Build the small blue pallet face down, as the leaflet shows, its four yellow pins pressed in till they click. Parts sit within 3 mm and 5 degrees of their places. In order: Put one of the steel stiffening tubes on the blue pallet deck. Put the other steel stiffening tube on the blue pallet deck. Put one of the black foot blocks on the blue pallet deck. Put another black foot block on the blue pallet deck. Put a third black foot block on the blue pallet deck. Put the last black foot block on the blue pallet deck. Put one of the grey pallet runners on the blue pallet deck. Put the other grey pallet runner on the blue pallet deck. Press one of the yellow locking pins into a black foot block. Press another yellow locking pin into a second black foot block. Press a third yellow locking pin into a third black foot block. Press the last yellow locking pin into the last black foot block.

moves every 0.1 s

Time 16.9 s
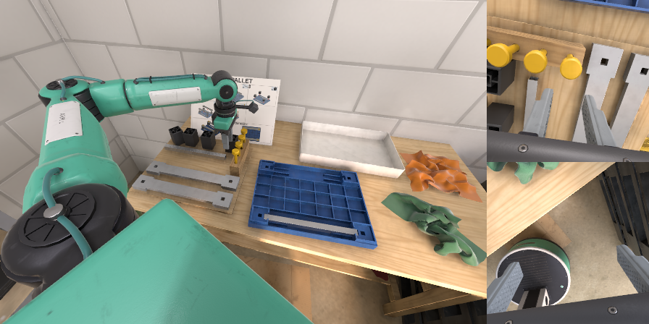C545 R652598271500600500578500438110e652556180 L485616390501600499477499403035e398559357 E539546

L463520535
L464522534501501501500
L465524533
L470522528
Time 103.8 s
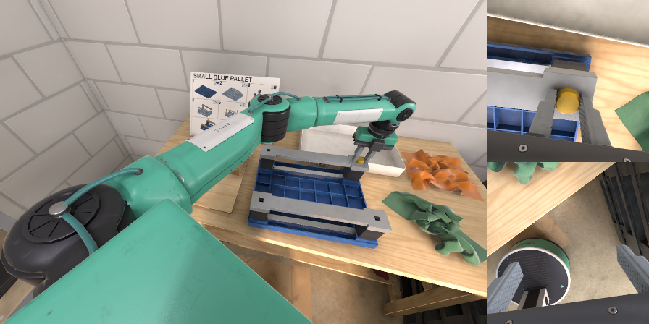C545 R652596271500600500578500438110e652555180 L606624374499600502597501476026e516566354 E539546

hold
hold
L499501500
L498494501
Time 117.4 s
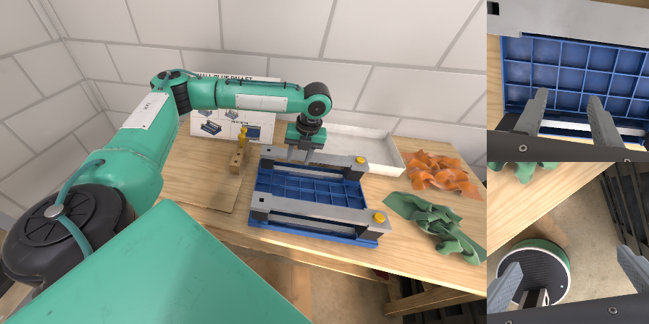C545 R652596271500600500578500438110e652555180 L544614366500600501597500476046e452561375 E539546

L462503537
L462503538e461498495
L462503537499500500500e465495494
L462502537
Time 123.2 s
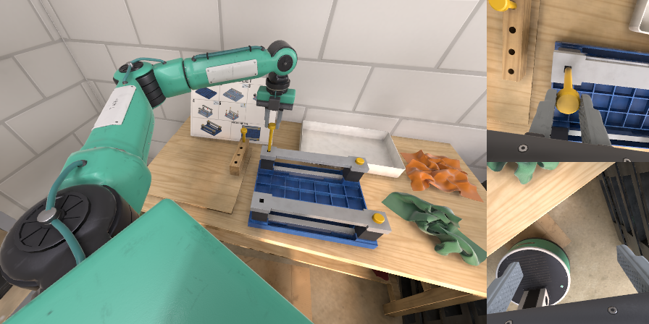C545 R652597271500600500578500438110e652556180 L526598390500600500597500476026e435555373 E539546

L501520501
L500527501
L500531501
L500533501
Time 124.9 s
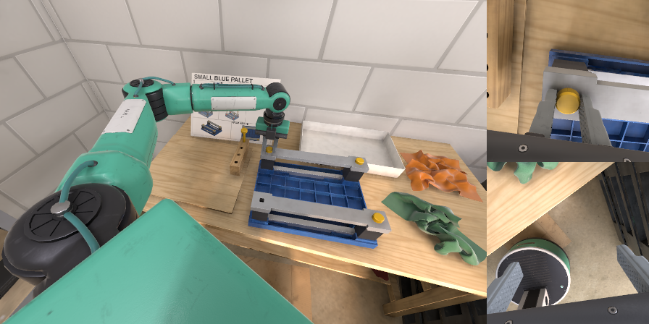C545 R652597271500600500578500438110e652556181 L526625390500600501597500476026e436565373 E539546

L500502501
L500499501
L500498501
hold
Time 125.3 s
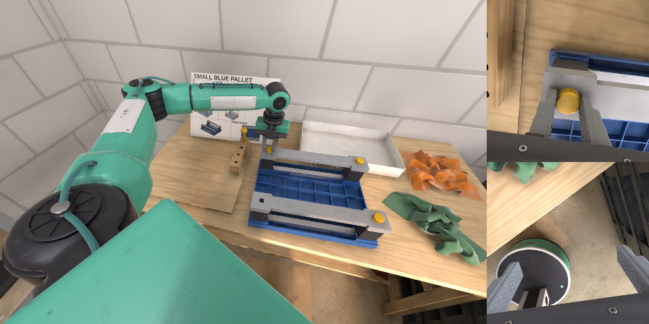C545 R652597271500600500578500438110e652556180 L526624389500600500597500476026e435565372 E539546

hold
L500498501500500500514
hold
hold
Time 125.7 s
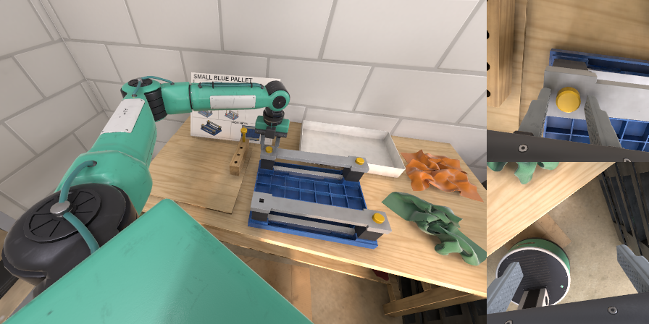C545 R652597271500600500578500438110e652556180 L526623390500600500597500476040e435564373 E539546

hold
L500495502
L498483503
L491477512500500500506
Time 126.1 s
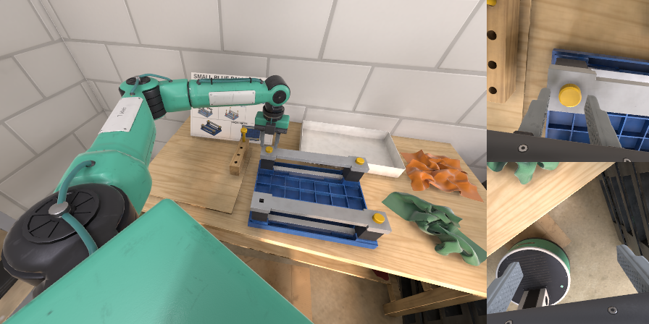C545 R652597271500600500578500438110e652556180 L525618391500600500597500476044e434563372 E539546

L481481525
L473489535e483493496
L469499539e484495496
L469505540e486499496
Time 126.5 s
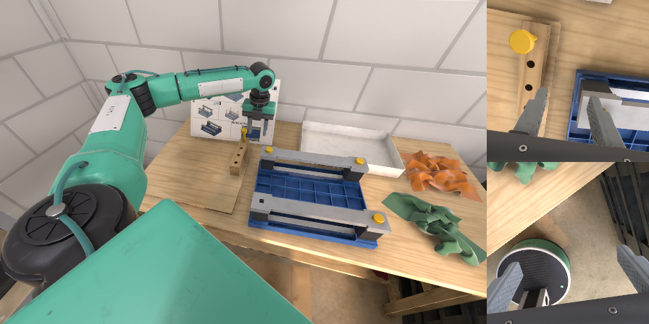C545 R652597271500600500578500438110e652556180 L513615405500600500597500476046e428561371 E539546

L469507540e489501497
L473505534
L480504526
L489503515
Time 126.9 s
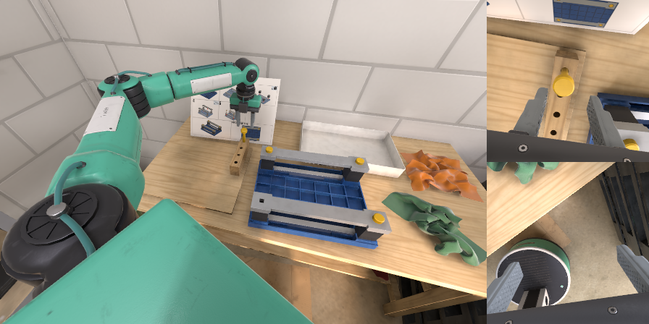C545 R652597271500600500578500438110e652556180 L502616418500600500597500476046e424561369 E539546

L496502507
hold
hold
hold
L500510500
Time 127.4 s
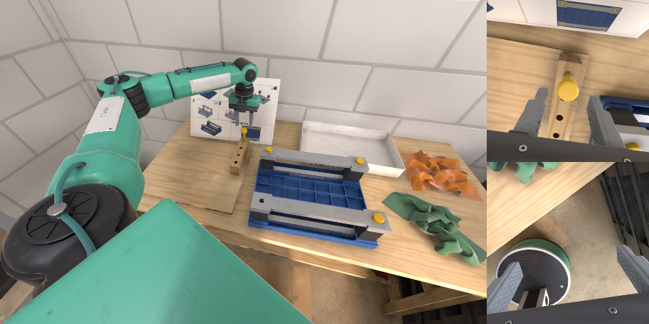C545 R652597271500600500578500438110e652556180 L502617419500600500597500476046e424561369 E539546

L500518500
L500519501
L501515501
L501509501
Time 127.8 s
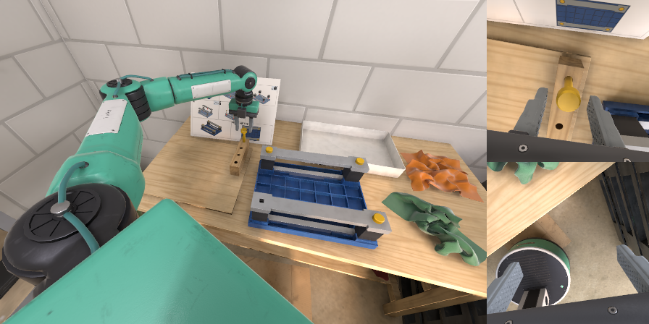C545 R652597271500600500578500438110e652556180 L501623419500600500597500476046e424564369 E539546

hold
hold
L500501500500499500460
L500501500500499500460
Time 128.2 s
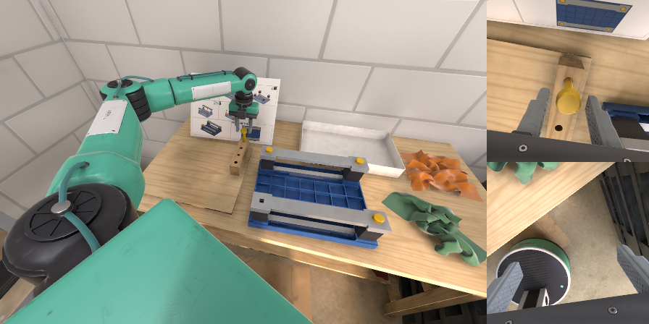C545 R652597271500600500578500438110e652556180 L501624419500600500597500477032e424564369 E539546

L501501501499500500460
L501501501499501500490
L501501500500500500490
L501501500500500500490
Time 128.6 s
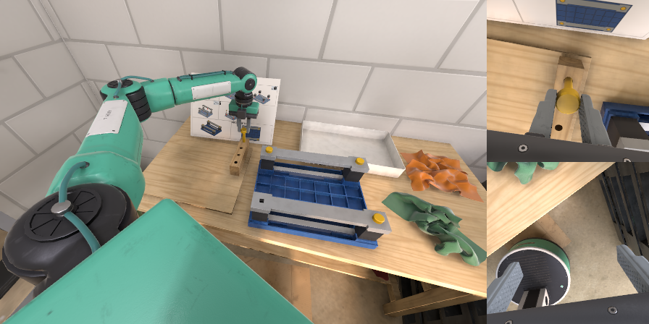C545 R652597271500600500578500438110e652556180 L501624419500600500597500477026e424564369 E539546

L501501501500500500500
hold
hold
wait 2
L501489500
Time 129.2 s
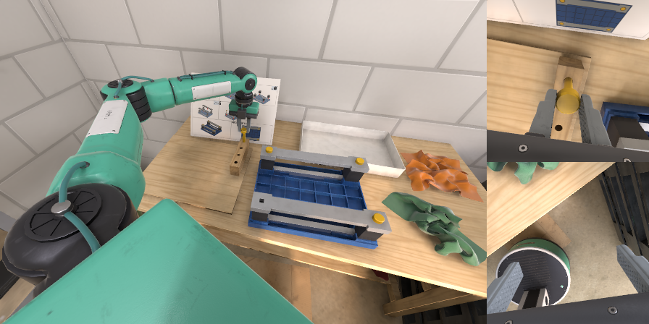C545 R652597271500600500578500438110e652556180 L501624419500600500597500477026e424564369 E539546

L501476500
L500468501e498485500
L500467500e499486500
L502467496e499490500
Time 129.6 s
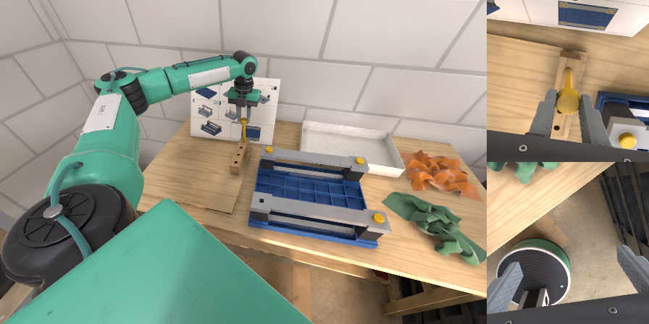C545 R652597271500600500578500438110e652556180 L501609419500600500597500477026e423559369 E539546

L503470489e498490499
L505476476
L507483464
L508488455
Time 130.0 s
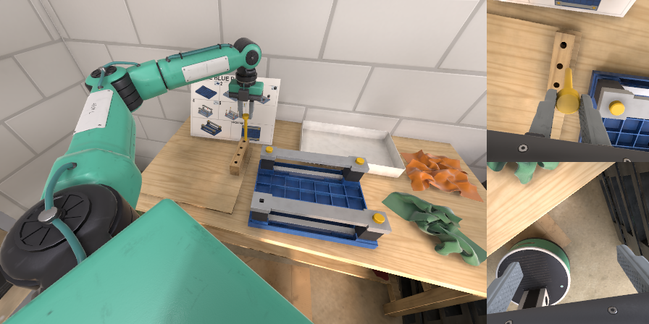C545 R652597271500600500578500438110e652556180 L504599406500600501597500477026e420556368 E539546

L508492450
L509494448
L509494447
L509493448
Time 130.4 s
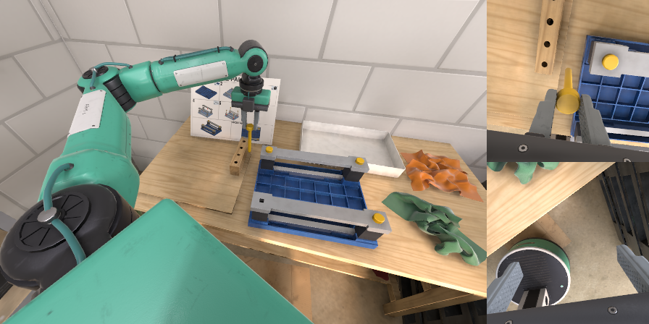C545 R652597271500600500578500438110e652556180 L507596384500600501597500477026e417555367 E539546

L509493447e501493500
L509494447
L510495447
L510496448
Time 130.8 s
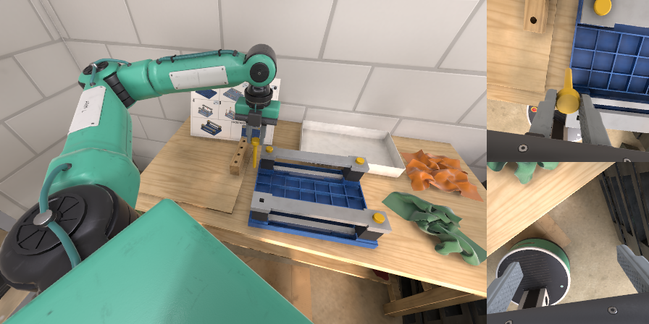C545 R652596271500600500578500438110e652556180 L511592361500600501597500477026e419553368 E539546

L509498447
L509501447
L509503450
L507505461
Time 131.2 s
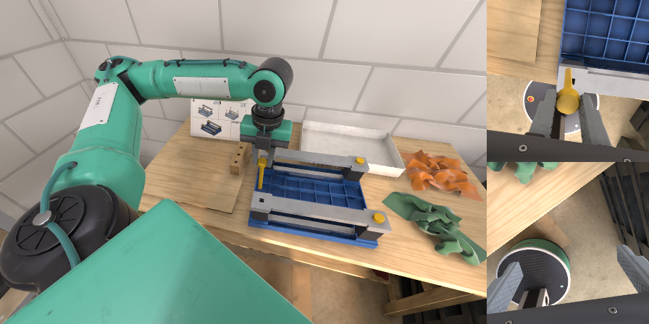C545 R652596271500600500578500438110e652556180 L514592339500600501597500476026e427551371 E539546

L505505473
L503504486
hold
L500501500499500500500
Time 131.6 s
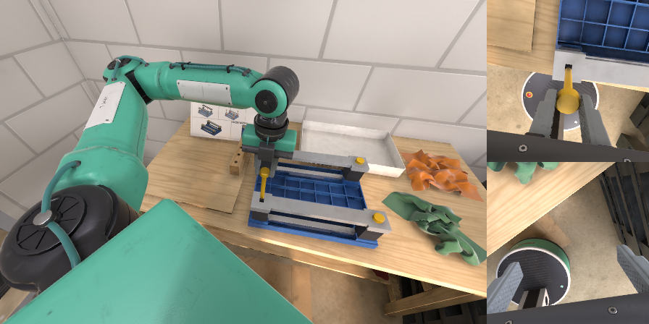C545 R652597271500600500578500438110e652556180 L515594333500600500597500477026e432551372 E539546

hold
Re500496498 L501502501
L502507501
L502512500501500501500
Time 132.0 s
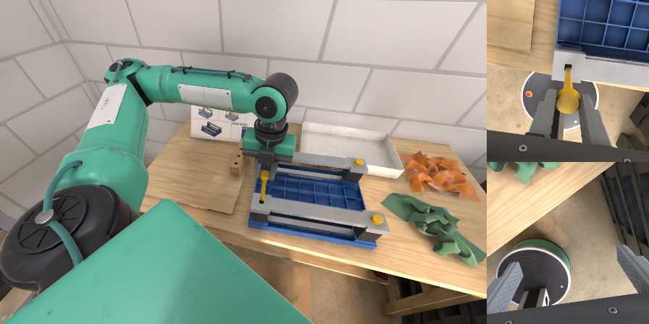C545 R652598271500600500578500438110e652557180 L515597333500600500597500477026e432553372 E539546

L501514500
L501513501
L500520501
L500527501
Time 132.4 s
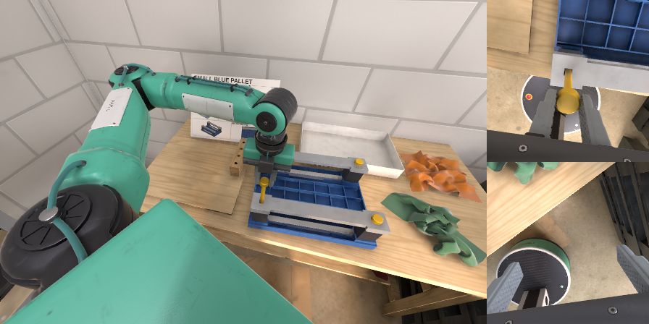C545 R652598271500600500578500438110e652557180 L515605333499600500597501477026e432556372 E539546

L500532501
L500533501
L500532501
L500528501
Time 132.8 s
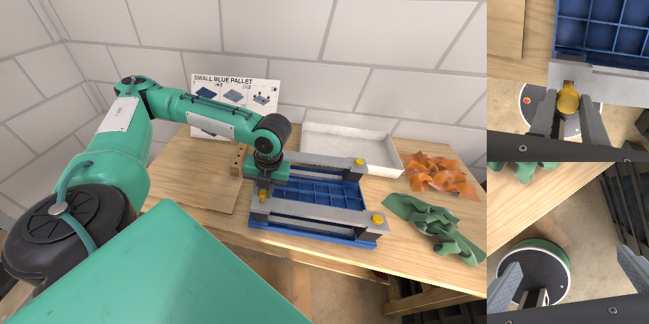C545 R652598271500600500578500438110e652557180 L515618333499600500597501477026e432563372 E539546

L500523501
L501519501
L501516501e500504500
L500513500e500502500
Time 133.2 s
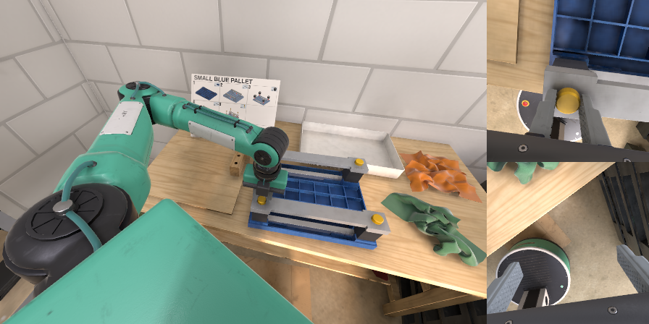C545 R652598271500600500578500438110e652557180 L515626333499600501597501477026e432566372 E539546

L500511500
L500512500
L500513500
hold
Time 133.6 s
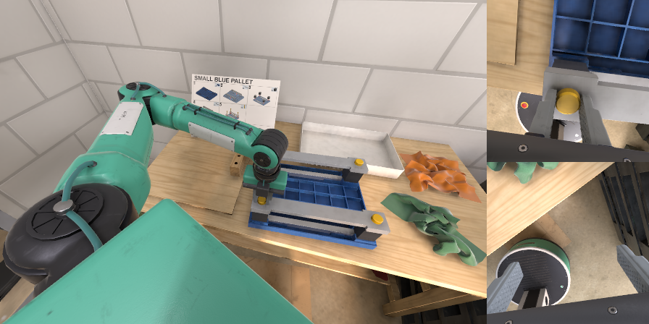C545 R652598271500600500578500438110e652557181 L516627334500600501597501477027e432567372 E539546

hold
hold
L500505500
L500500500
L501498500
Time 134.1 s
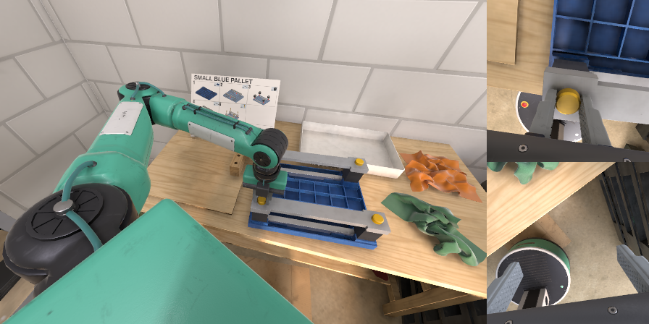C545 R652598271500600500578500438110e652557180 L515626333499600501597501477026e432566372 E539546

hold
hold
hold
L501498500500500500518
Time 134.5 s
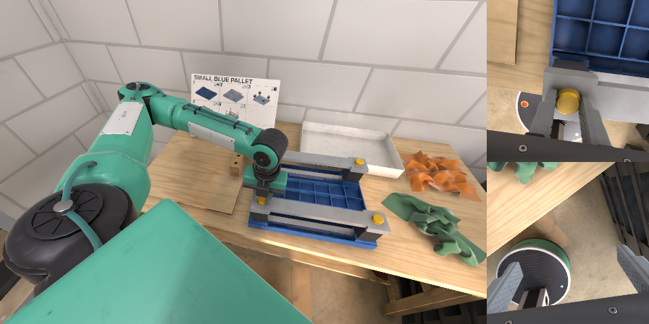C545 R652598271500600500578500438110e652557180 L515626333499600501597501477026e432567372 E539546

hold
hold
hold
L500499501500500500540
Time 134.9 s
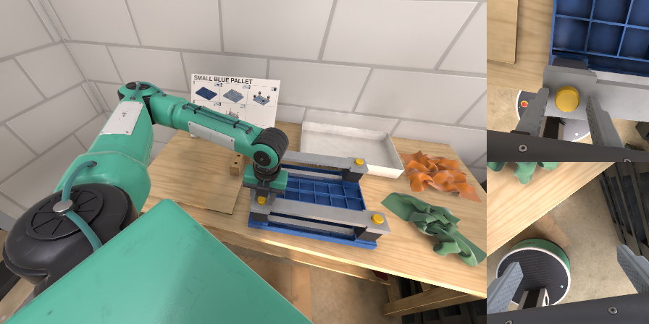C545 R652598271500600500578500438110e652557180 L515626333499600501597501477055e432566372 E539546

L500487501500500500540
L499472502500500500540
L493459503500500500526
L485453504e483476496
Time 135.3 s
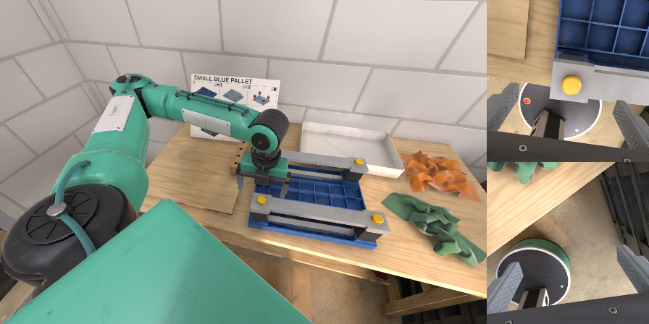C545 R652598271500600500578500438110e652557180 L513611333500600501597500477110e430561372 E539546

L476454505e473477491
L471459507e466482488
L475469506e471489489
L482479505e480493491
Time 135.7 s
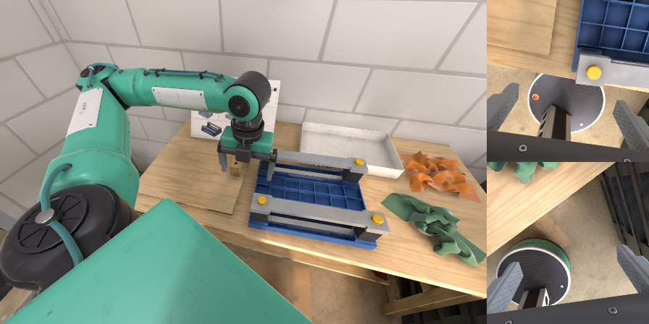C545 R652598271500600500578500438110e653557180 L502595335500600501597500477110e417554367 E539546

L491491503499500501500e489496495
hold
hold
L500501501
hold
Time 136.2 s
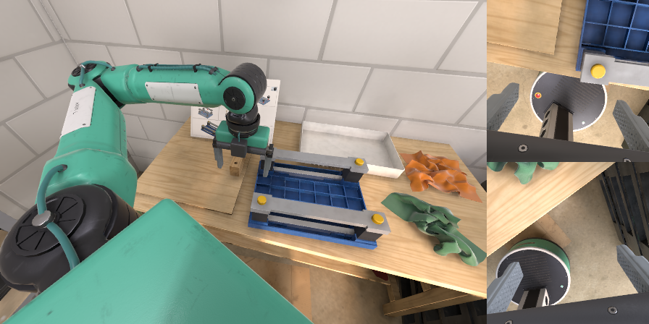C545 R652598271500600500578500438110e652557180 L501593336500600500597501477110e414552366 E539546

hold
hold
L500501502
hold
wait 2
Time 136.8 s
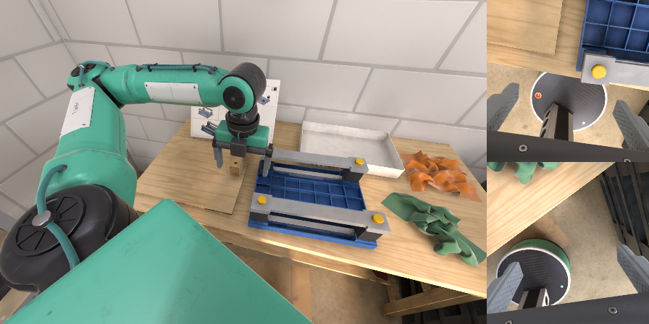C545 R652598271500600500578500438110e652557180 L500593336499600500597501477110e414552366 E539546

hold
hold
hold
hold
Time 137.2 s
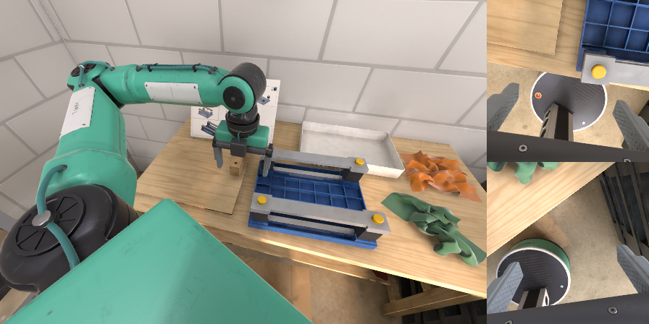C545 R652598271500600500578500438110e652557180 L500593336499600500597501477110e414552366 E539546

hold
